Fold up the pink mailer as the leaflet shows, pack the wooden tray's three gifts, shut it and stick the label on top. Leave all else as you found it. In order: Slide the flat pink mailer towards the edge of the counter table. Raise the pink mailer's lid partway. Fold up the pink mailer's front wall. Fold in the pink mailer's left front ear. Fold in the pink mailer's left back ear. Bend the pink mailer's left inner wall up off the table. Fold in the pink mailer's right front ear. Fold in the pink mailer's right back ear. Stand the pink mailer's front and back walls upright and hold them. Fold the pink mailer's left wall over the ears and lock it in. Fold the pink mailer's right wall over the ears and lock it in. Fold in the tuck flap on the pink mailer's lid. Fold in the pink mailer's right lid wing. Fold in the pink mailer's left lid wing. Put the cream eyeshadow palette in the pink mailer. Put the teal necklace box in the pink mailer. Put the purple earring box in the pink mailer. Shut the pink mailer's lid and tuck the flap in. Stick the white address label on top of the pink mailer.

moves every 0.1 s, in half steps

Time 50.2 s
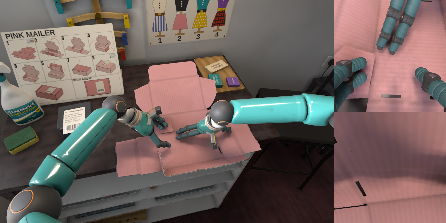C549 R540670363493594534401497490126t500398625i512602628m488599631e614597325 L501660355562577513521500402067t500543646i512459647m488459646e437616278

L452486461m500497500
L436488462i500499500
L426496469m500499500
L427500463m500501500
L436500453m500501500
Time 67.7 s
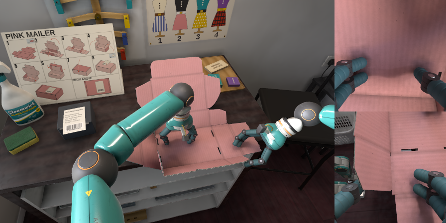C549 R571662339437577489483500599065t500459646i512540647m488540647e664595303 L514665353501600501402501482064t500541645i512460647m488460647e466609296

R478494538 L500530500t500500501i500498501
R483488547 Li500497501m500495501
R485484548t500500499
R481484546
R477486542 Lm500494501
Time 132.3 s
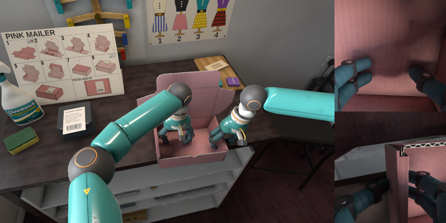C549 R553662347480598498403480487013t500492643i512522645m488522645e634598321 L512665353500600501401500487051t500535646i512466646m488467646e464607296

Lm500500501
Rt500523488i500487496m500486496
Li500495502
Rt500523487m500487496
Lt500498500
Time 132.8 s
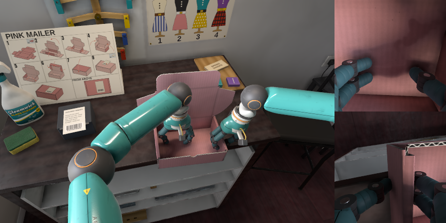C549 R553662347481598497403480487004t500496643i512517644m488517645e634598321 L513665353501600501401501487051t500535646i512467646m488468646e464607296

R490492502500500504500t500523487i500489497m500488496
R490492502499500508500
R490492502500500509500 Lt500497500m500498501
R490492502500500509500t500524486i500490496
R490492502499500508500
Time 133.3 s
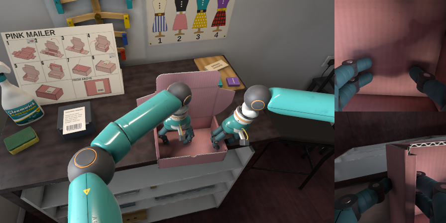C549 R553662347476597497404475488004t500496644i512517645m488517645e636599321 L512665353501600501401501487051t500535646i512467647m488468647e464607296

R490490502498498510500 Lt500496500
R490490502500498511500i500489495
R490490502500500509500
Lt500496500m500497501
R489492504500500504500
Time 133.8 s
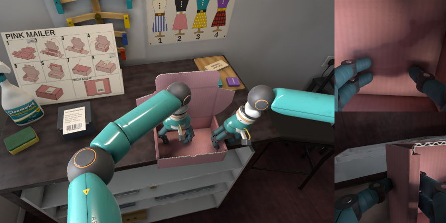C549 R553661347471596496405471488004t500496644i512518645m488517646e639600320 L512665353501600501401501487051t500535646i512466646m488468647e464607296

hold
Li500496502
L498524499m500497501
R489492504501500498500 L498504499t500495500
R489492504501500494500 L503482499500498500500i500497502
R492496503502500490500 L514462502502498490500t500500499
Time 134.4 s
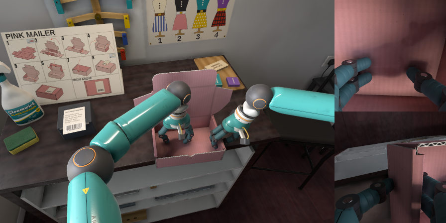C549 R552660347473596496405473488004t500499643i512520646m488519646e637600320 L512663353501600500401501486049t500531646i512464648m488466647e464606296

R498504499503500488500t500519487i500484494m500483493 L525450507503496479500t500503500i500501500m500500499
R501506498501500487500 L536452508504494471500i500503498m500501499
R500506500500500489500 L540458509506494468500i500504498m500502499
R498506499500500489500 L542460510505494465500
R498506499501500487500 L544462509506494463500t500501500
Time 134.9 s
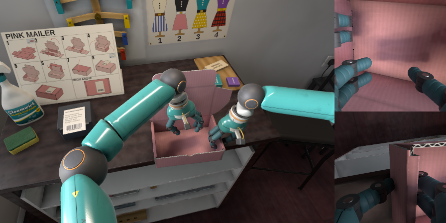C549 R552661347483599498402483487004t500499643i512519645m488519645e632598322 L523650356528596506406528482049t500533646i512467647m488467646e461605295

R498506499501500487500 L549476509508494464500e486518492
R498506499500500489500 L555496510508492464500
R500506500500500489500 L562512508508492464500
R500506500500500489500 L563522507507492466500
R500504500501500492500i500486495m500485494 L538516504505496478500
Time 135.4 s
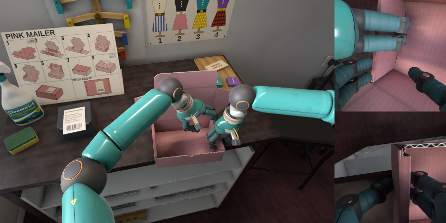C549 R552662347494600499401493487004t500498643i512519645m488518645e626597323 L539648358557581515422559480050t500534646i512467647m488467646e459615293

R500504500
L502502501
hold
hold
hold
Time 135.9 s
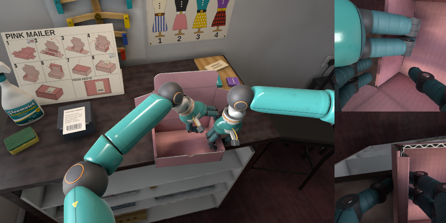C549 R552662347495600499401495487004t500498643i512519645m488518645e625597324 L541649359559579517424562480050t500534646i512467647m488467646e459617292

L492512499
L487522499497498501500
L489526500
L496526500
L499528502
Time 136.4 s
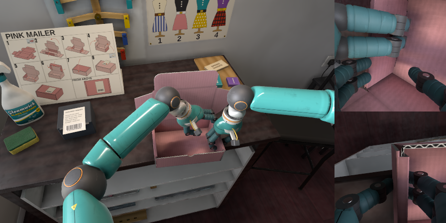C549 R552662347495600499401495487004t500498643i512519645m488519645e625597324 L539653359560579517424562479051t500534646i512466646m488465646e458619291

L500532500
L500532500
Li500505501m500506501
Li500508501m500509501
Li500510500m500512500
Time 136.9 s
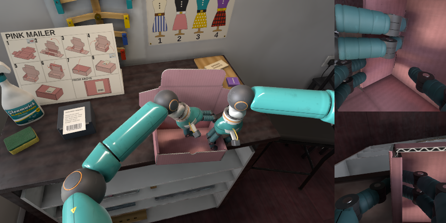C549 R552662347495600499401495487004t500498644i512518644m488518644e625597324 L539655358561577517426564480058t500534646i512459647m488458647e458621290

Ri500487497m500486496 Li500513500m500514499
R497502501 Li500514500m500516499
Rt500519488i500489497m500488496 Li500515500m500517499
Rt500515491i500491498m500490497 L497528501i500515499m500518498
Rt500513493i500493499m500492498 L497534501i500516499m500518498
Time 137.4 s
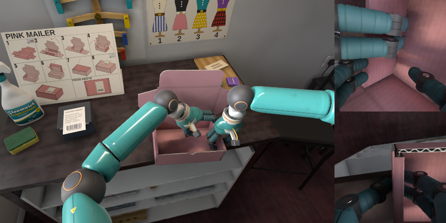C549 R552662347495600499401495487004t500498644i512519645m488518645e625597324 L539654359562576518426565480055t500534646i512462647m488461647e458621290

Rt500511494i500495499m500494499 L498536499i500516499m500518497
Rt500510495i500496499m500495499 Li500517499m500519497
Rt500509495 Li500518499m500520497
Ri500496499m500495499 Li500519498m500521496
Rt500508496i500497499m500496499 Lm500522496
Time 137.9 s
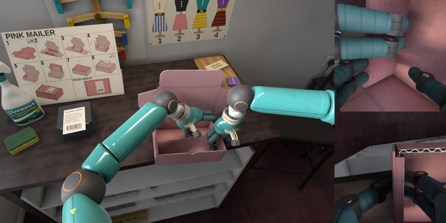C549 R552662347495600499401495487005t500497644i512520645m488519645e625597324 L539654359563576518427565480054t500534646i512463646m488462647e458622290

Li500520498m500523496
Li500520498m500523495
Li500520498
Rm500495499 Lm500522495
Li500519498m500522495
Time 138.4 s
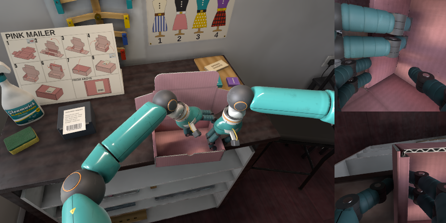C549 R552662347495600499401495487005t500498644i512521645m488520646e625597324 L539654359563575518427566480050t500534646i512467646m488466646e457622290

Rt500509495i500494499m500493498 L498538499i500518499
Rt500516491i500487497m500486496 L500524500i500518499
Rt500521487i500483495m500482494 L500506500
R499500502 L500492500m500518496
Ri500483494 L496478498498500510500i500515498m500498501
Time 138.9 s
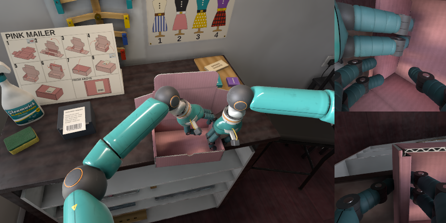C549 R552662347495600499401495487004t500499643i512520646m488519645e625597324 L539652359560578516425562479036t500534646i512477646m488485642e458620291

R499500508500498500500 L476476496496502518500i500510498m500485504e500456509
R496500514500496500500 L456482495494502528500i500493501m500483504e499446508
R495500515500496500500 L441492495491502533500i500486501m500488502
R494504517500496500500 L438502492489502534500i500485502
R494504519500496500500 L443512485491502533500i500490500m500497500
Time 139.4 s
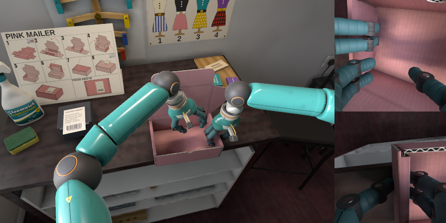C549 R551662351495600499402495483004t500499643i512520646m488519646e623597324 L525649357537592510411538477048t500534646i512470647m488468646e458608293

R494504517500496500500 L451522478495504535500i500495500
R494502517500496500500e486496502 L459534468497504536500
R494502519500496500500 L465542462497502536500
R494504519500496500500 L467546461498502534500
R495504515 L469544462499502532500
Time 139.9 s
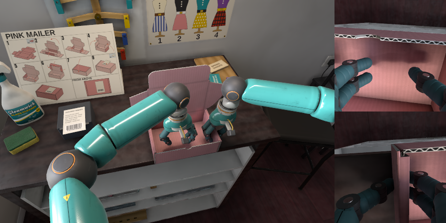C549 R549662356495600499402495480004t500499643i512519646m488520646e620597325 L514657348508599507403510479050t500534646i512467646m488467646e456605292

R498502510500498500500 L480530476499502522500
L494512493499500508500
L501504498
hold
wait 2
R500504500m500482493
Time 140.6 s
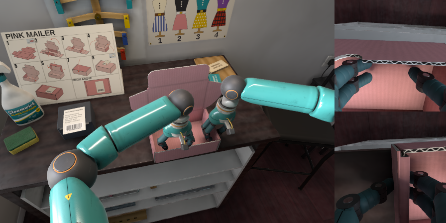C549 R549662357495600499402495479004t500499643i512519646m488520646e619597325 L512661345498600507402500479050t500534646i512467646m488467646e456605292

R501504498
hold
hold
hold
B503499500
B513496500
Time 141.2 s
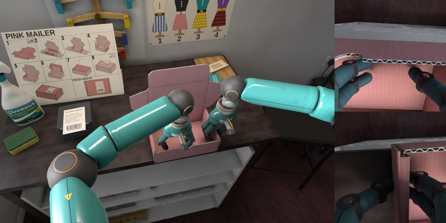C549 R549662357495600499402495479004t500499643i512519645m488520646e619597325 L512661346498600507402500479050t500534646i512467646m488467646e456605293

B528491501
R500506509498500499500 B541486501
B549484501
B552483501
B548484501
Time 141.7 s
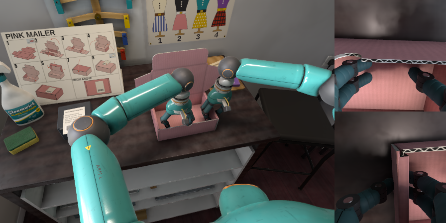C549 R551662384495600499402495478004t500499643i512519645m488520645e621597349 L514661372498600506402500478050t500534646i512467646m488467646e458605316

B538487501
B526492501
B511497500
Rt500519488m500481493
hold
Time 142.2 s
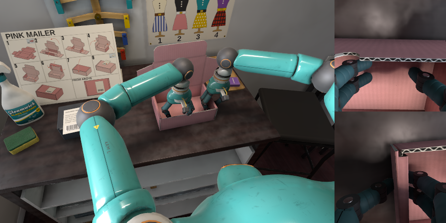C549 R552662393495600499403495478004t500499643i512519645m488520645e622597362 L515661381498600506402500478050t500534646i512467646m488467646e460605328

hold
hold
hold
hold
hold
R500496500 L500498500
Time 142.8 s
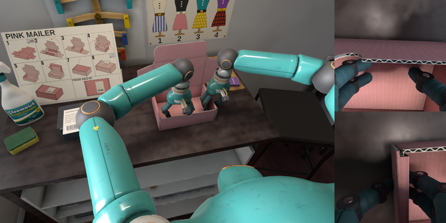C549 R552662393495600499403495478004t500499643i512519645m488519645e622597361 L515661381498600507402500478050t500534646i512467646m488467646e460605328

L500496500
R500496500e507506510 L500496500e491508509
R500496500e510514516 L500498500e489518515
R500500500e511522520 Le487526518
Re510518518 L500486504e487518518
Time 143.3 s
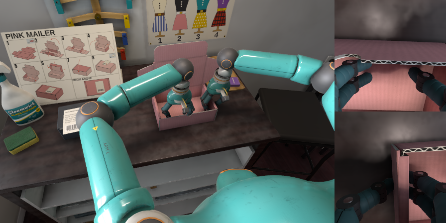C549 R552662393495600498402495479004t500499643i512519645m488519645e624600364 L515661381499600506402500478050t500534646i512467646m488467646e458608331

Re510524518 Le489526519
Re508526517 Le490526517
Re506526516 L500496500e493528516
R499498502e502528514 Le494530517
Re501528512 L500500500e497528516
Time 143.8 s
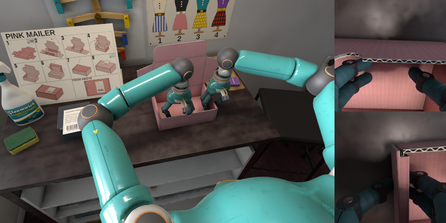C549 R552662393495600499403495478004t500499643i512519645m488519645e625608369 L515661381499600506402500478050t500534646i512467646m488467646e455616336

R500498500e500526509 Le499524513
R500500500e501524507 L500500500e500522511
Re499522506 L500502500e500520509
R500502500e498518505 Le501518507
Re498514504
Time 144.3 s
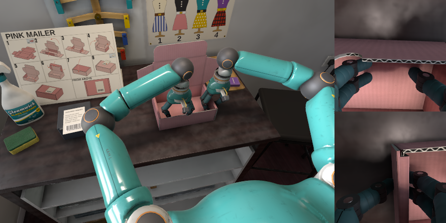C549 R552662393495600499403495478004t500499643i512519645m488519645e625614371 L515661381499600507402500478050t500534646i512467646m488467646e455622338

R500504500 L500504500
R500504500
R500502500
hold
hold
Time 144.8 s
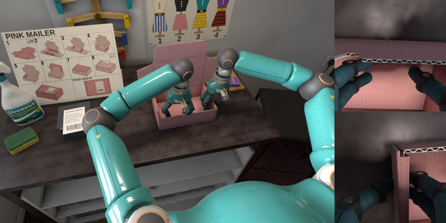C549 R552662393495600499403495478004t500499643i512519645m488519645e625615371 L515661381498600507402500478050t500534646i512467646m488467646e455623339

L500504500
L500514500e496496498
L500526500500498500500e495494498
L498528499e495502498
L498526499500498500500e496510498
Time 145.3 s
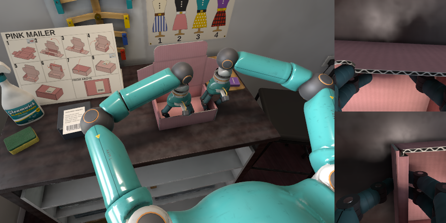C549 R552662393495600499403495478004t500499643i512519646m488519645e625616371 L515665381499600507403500477050t500534646i512468646m488467646e454623338

L498522499e496508498
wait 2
Li500499502
Rt500514492i500487496m500486495
Rt500505498i500496499m500495499
Rt500499500i500501500m500501500 Li500498502
Rt500498500i500502500m500502500
Rt500497500i500503500m500503500 Li500498502
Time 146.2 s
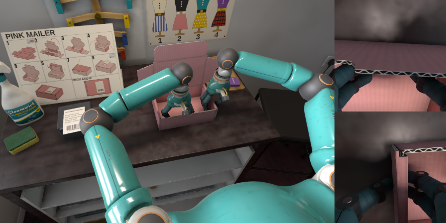C549 R552662393495600499403495478008t500497644i512521646m488521646e625616371 L515665381499600507403501477050t500534645i512468646m488467646e454622338

Rt500496500i500504500m500504500
Rt500478500i500512500m500512500
R499502502t500478501 Lt500499501i500497503
Ri500507500m500507500
Ri500500501m500500501
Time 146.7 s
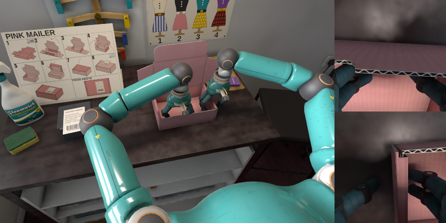C549 R552662393495600499403495478040t500476645i512532646m488532646e625616371 L515665381499600507403501477050t500534646i512468646m488467646e454622338

Ri500496501m500496501 Li500496502
Ri500494500m500494500 Lt500499500
hold
hold
Ri500499500m500499500 Li500495502
hold
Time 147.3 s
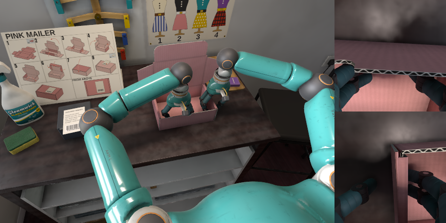C549 R552662393495600499403495478037t500473645i512527646m488527646e625616371 L515665381500600507403501477049t500534646i512468647m488467646e453622338

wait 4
R498500504 Lt500499499
Li500494501
hold
Li500494502
hold
R499496502
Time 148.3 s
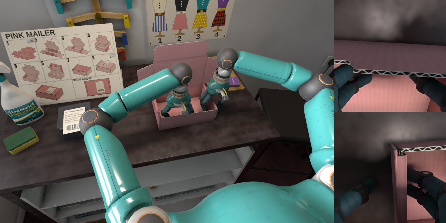C549 R552662393495600499403495478037t500473645i512527646m488527646e625616371 L515665381500600507403501477049t500534645i512467646m488467646e453623338

R496470500501500498500 Lt500500501
R493442501502500496500 Li500494503
R491430500501500494500
R492434503501502494500e471458496
R505452518502512496500
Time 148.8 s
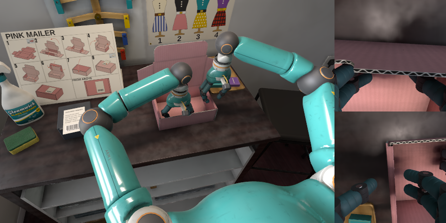C549 R550646393499600500402499480037t500473645i512527646m488527646e620608370 L515665381500600507403501477049t500534645i512467647m488467646e453622338

R518476532501520498500 Li500493502
R520500533501518498500
R515512524501512498500
R508522512500506500500
R502528505
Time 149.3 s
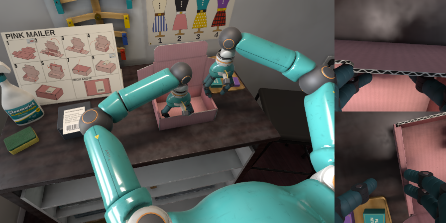C549 R554647399499600500400499492036t500473645i512526646m488526646e621607370 L515665381500600507403501477049t500534645i512467646m488467646e453622338

R501530503 Li500493502
R503534503 Lt500501500
R505534502 Li500493502
R505532502m500503504
Rm500504505
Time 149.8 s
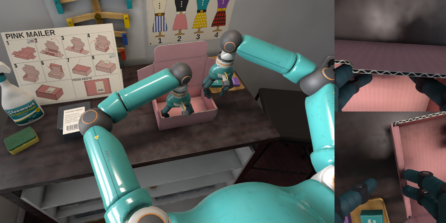C549 R553648399497600502400497492035t500473645i512526646m488524643e622609370 L514665381500600507403502477049t500533645i512467646m488467646e453622338

Rm500505506 Lt500502501
R507526503
R507508503m500506506
R507486503m500506506
R506470505496500505500m500505504
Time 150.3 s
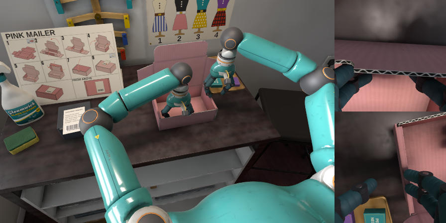C549 R554647399498600501400498492037t500473645i512527646m488528648e622608370 L515665381500600507403501477049t500534646i512467646m488467646e453622338

R508458506497500516500m500501501
R516458507497498527500m500497498
R519460511496498533500m500496497e555500485 Lt500502500
R521462512495498535500e556502484 Li500492502
R521462512494498537500
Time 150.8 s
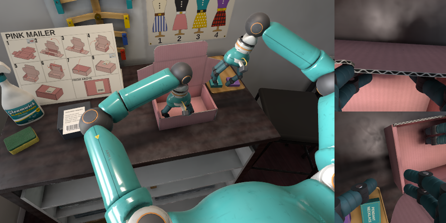C549 R558634401469595497405469491037t500473645i512527646m488526647e633607367 L515665381500600507403501477049t500534645i512468646m488467646e453622338

R521464512494498537500
R521464512497498536500
R519464511497498536500
R519464511494498537500
R519466511494498537500 Lt500502501i500491502
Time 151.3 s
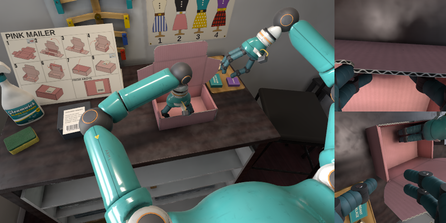C549 R563622403438578492422438491037t500473645i512527646m488526647e646612363 L515665381500600507403502477049t500534645i512468646m488467646e453622338

R519466511495500535500
R516468514492502532500
R509474513489502530500e518514489
R505480513486506527500
R502484516481510522500
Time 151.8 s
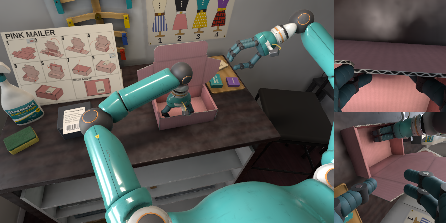C549 R566614406418557489443418501037t500473645i512527646m488526647e652616359 L515665381499600507403501477049t500534646i512467646m488467646e453622338

R494488517474510519500
R490494517471512515500 Li500490502
R487496518470514513500
R487496518468516512500
R487496518466516511500 Lt500503500
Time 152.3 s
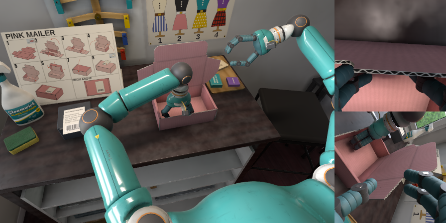C549 R564611410410541486457416532037t500473645i512527646m488526647e651620361 L515665381499600507403501477049t500534646i512467646m488467646e453622338

R487496518468514512500
R487496518469514510500
R487496518469516510500 Li500490503
R487496518468516512500e496524505 Lt500503501
R488498517468514512500e492532507
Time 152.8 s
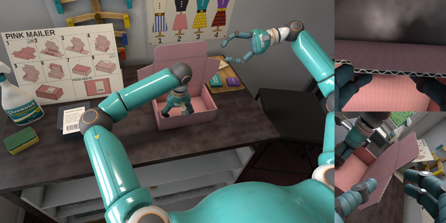C549 R560609415404527488472426561037t500473645i512527646m488526647e649624362 L515665381500600507403502477050t500534645i512468647m488467646e453622338

R487498518468514512500e494532504
R487496518468516512500e493532506 Li500489502
R488496517468516512500
R488498517471514511500
R492496512482508505500
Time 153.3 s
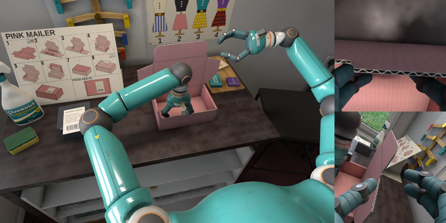C549 R557608419401514495488445582037t500473645i512527646m488526647e648631363 L515665381500600507403501477050t500534646i512467647m488467646e453622338

R498500505495502502500e497508501 Li500489502
R499502502
hold
R495500502 Li500488502
R470502498
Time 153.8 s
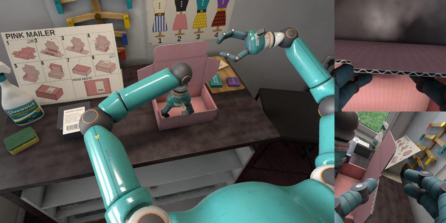C549 R556607419401514496489445583037t500473645i512527646m488526647e648632363 L515665381500600507403501477050t500534646i512467647m488467646e453622338

R442502491503500499500
R428504489504500500500 Lt500502500
R430504490506500501500
R442504491509498500500
R457502494515498500500
